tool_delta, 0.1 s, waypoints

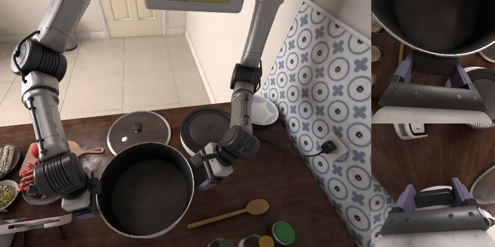R -249 566 167, 0 100 0, -25 0 97, 77. L 70 563 248, -54 83 -14, -25 0 97, 78. Base. Camera 705, 3 78 62, 100 -4 0

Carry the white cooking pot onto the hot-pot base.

R443518459500500492490 L478561436504501493490 B500500500
